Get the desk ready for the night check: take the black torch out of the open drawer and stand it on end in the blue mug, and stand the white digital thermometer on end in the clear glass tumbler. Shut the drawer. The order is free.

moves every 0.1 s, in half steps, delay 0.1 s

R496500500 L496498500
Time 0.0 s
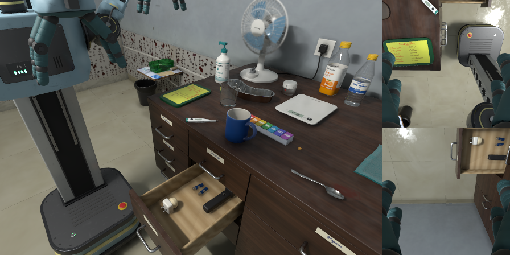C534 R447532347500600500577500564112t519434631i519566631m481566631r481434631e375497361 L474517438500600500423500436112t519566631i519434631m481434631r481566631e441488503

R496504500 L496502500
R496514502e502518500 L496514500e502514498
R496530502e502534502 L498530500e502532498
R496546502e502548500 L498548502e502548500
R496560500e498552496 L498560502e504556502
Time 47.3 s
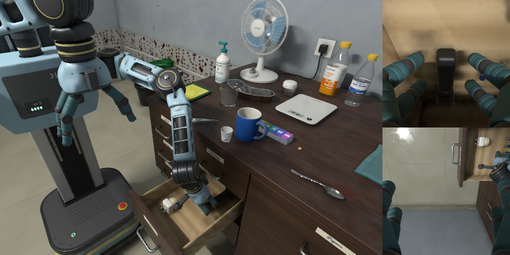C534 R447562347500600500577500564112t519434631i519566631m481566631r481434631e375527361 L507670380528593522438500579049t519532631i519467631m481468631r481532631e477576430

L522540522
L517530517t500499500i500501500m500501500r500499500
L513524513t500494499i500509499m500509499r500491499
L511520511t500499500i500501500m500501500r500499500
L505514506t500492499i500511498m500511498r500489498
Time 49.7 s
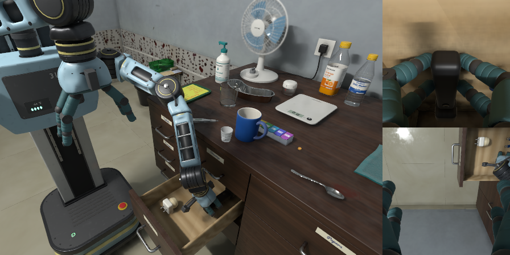C534 R447562347500600500577500564112t519434631i519566631m481566631r481434631e375527361 L513679384529593522439500579025t518520630i519479631m481479630r481520630e476583430

L443458457493500509500t500475488i500540476m500540476r500461477
L432444450487500515500t500480492i500533483m500533484r500468484
L428432448484500521500t500479491i500534482m500534482r500467483
L426424444480500524500t500476489i500538478m500538478r500463479
L426416444478500528500t500474488i500542475m500541475r500460476
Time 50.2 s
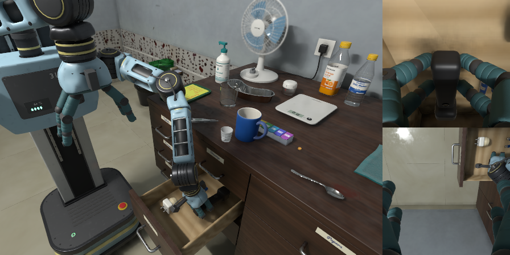C534 R447562347500600500577500564112t519434631i519566631m481566631r481434631e375527361 L502672376522596516439500579025t518520630i519479631m481479630r481520630e477578431

L428406446475500532500t500472487i500543473m500543473r500458474
L434394450473500534500t500472486i500543472
L441384455471498536500e517460534
L453374466469492532500
L468366479468486527500
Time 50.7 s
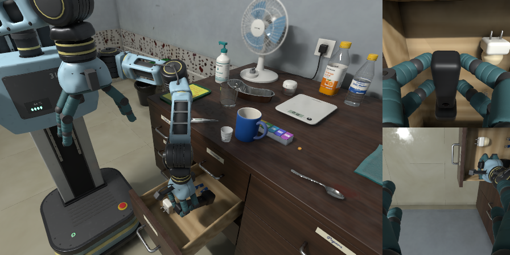C534 R447562347500600500577500564112t519434631i519566631m481566631r481434631e375527361 L487652364499600498439501579025t518520630i519479631m481479630r481520630e481570437

L484360495468478521500
L499358508468472517500
L514360521469466512500
L524364528469462506500
L529370533472460504500e501468590
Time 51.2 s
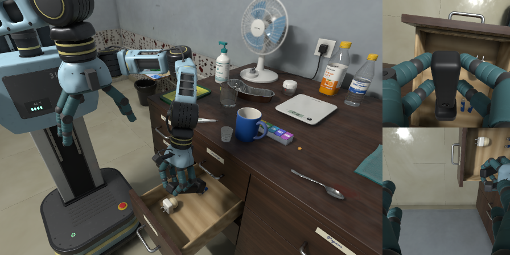C534 R447562347500600500577500564112t519434631i519566631m481566631r481434631e374527361 L484624363487596474426508567025t518520630i519479631m481479630r481520630e485561453

L533374535474460502500
L535380537474460502500
L537382539474460502500
L537388539472460502500
L539390539472460502500
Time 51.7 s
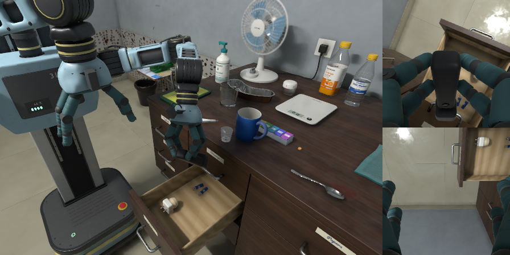C534 R447562347500600500577500564112t519434631i519566631m481566631r481434631e375527361 L491598369496588452410518540025t518520630i519479631m481479630r481520630e484556472

L541396539472462502500
L545400542474462502500
L547406544474460502500
L548410546472460502500
L550416546472460502500
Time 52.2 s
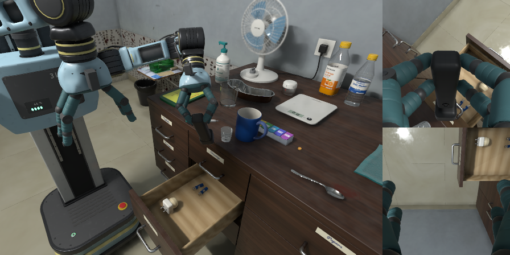C534 R447562347500600500577500564112t519434631i519566631m481566631r481434631e375527361 L501576378511576436403521509025t518520630i519479631m481479630r481520630e481557484

L554420549472462502500
L558428549472462502500
L560434551472460500500
L564442553470460500500
L568450556470460502500
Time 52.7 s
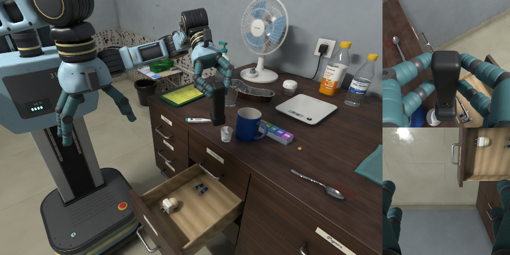C534 R447562347500600500577500564112t519434631i519566631m481566631r481434631e375527361 L514560387529562427404518477025t518520630i519479631m481479630r481520630e478559493

L574460558470462502500
L577470560470462502500
L581482563472464500500t500473487
L581492563472464500500
L574500556476470500500
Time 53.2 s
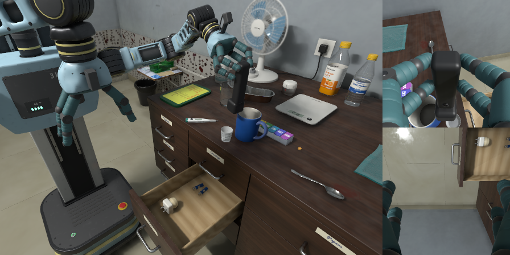C534 R447562347500600500577500564112t519434631i519566631m481566631r481434631e375527361 L531552400549546426415508448025t518520630i519479631m481479630r481520630e474563500

L560506547480476500500
L538506531488484499500
hold
hold
hold
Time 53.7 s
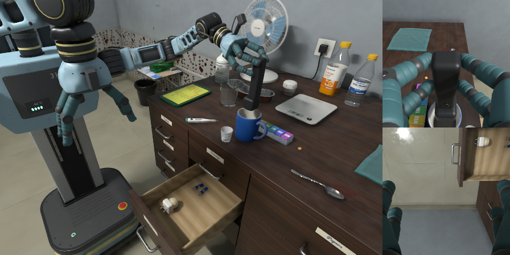C534 R447562347500600500577500564112t519434631i519566631m481566631r481434631e375527361 L543552408561537430424500435025t518520630i519479631m481479630r481520630e472566504

hold
L496524500
L496554500
L496578502
L496588504
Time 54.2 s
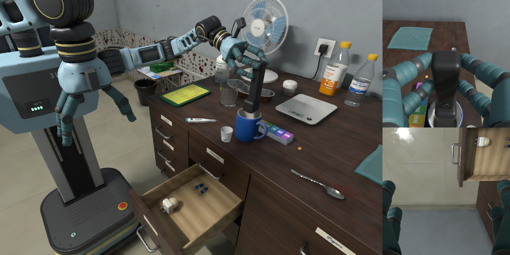C534 R447562347500600500577500564112t519434631i519566631m481566631r481434631e375527361 L543556408561537430425500434025t518520630i519479631m481479630r481520630e471567505

L496580504
L496566502
L496552502
L496544500
L496540500
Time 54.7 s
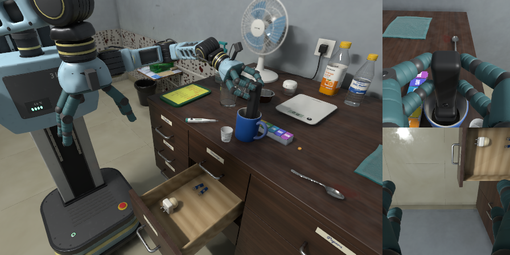C534 R447562347500600500577500564112t519434631i519566631m481566631r481434631e375527361 L543572409561536430425500434025t518520630i519479631m481479630r481520630e467569509

L498536500t500479491i500535481m500535481r500467482
L498524502t500493498i500513496m500513496r500488496
Lt500501500i500499500m500499500r500501500
Lt500503500i500497500m500497500r500503500
L496498500t500504500i500495500m500495500r500504500
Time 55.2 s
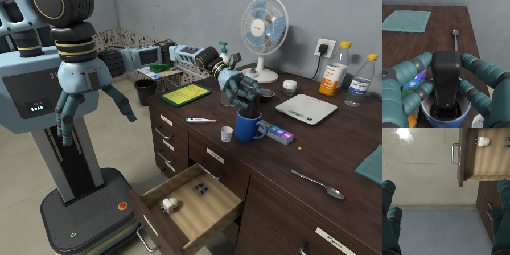C534 R447562347500600500577500564112t519434631i519566631m481566631r481434631e375527361 L543579409561537430425500434028t518522630i519478631m481478631r481522630e466570510

Lt500510500i500490500m500491500r500510500
Li500492500
Li500495500r500506500
Lt500501500
hold
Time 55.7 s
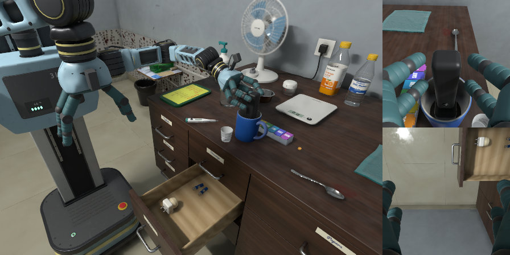C534 R447562347500600500577500564112t519434631i519566631m481566631r481434631e375527361 L543579409561537430425500434047t518532630i519469631m481469631r481531631e466570510

Lt500500501
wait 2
L482484519
L465472537t500495500i500505500m500505500r500495500e470516528
L445466558502494504500e457522537
L436470565505488510500t500495500i500505500e453524538
L441488557509480519500t500495500i500505500m500504500r500496500
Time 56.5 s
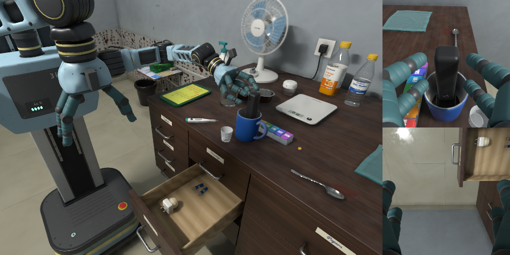C534 R447562347500600500577500564112t519434631i519566631m481566631r481434631e375527361 L539576414562537431425500434041t518529631i519471631m481471631r481529631e462572514

L450506546512472525500m500504500r500496500
L457520535514468527500t500492498i500511497m500511498r500489498
L459526531514466529500t500499500i500501500m500502500r500498500
L457528531514466529500
L456530528514466529500r500503501
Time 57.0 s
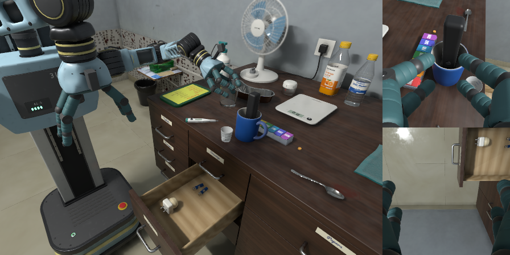C534 R447562347500600500577500564112t519434631i519566631m481566631r481434631e375527361 L529578424566552446439494421025t518521630i519480630m481479630r481521630e458573517

L452532526514466529500m500499501
L448532524514466529500
L444534522516466529500
L440536519515466531500
L434536517515466531500
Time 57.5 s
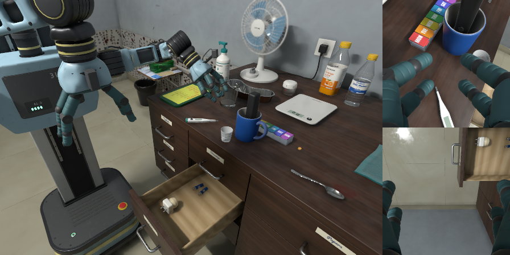C534 R447562347500600500577500564112t519434631i519566631m481566631r481434631e375527361 L519585430564570467462492408031t518523631i519476631m481477631r481523631e460571516

L429538514515468531500
L425540512515468531500
L425540508514470529500
L431536504512474525500
L442528501510480521500
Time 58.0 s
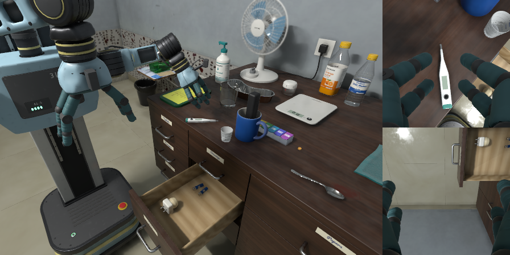C534 R447562347500600500577500564112t519434631i519566631m481566631r481434631e375527361 L505594433552585489485496401031t518523631i519476631m481477631r481523631e465569512

L460518501
hold
hold
L496500502502500502500
hold
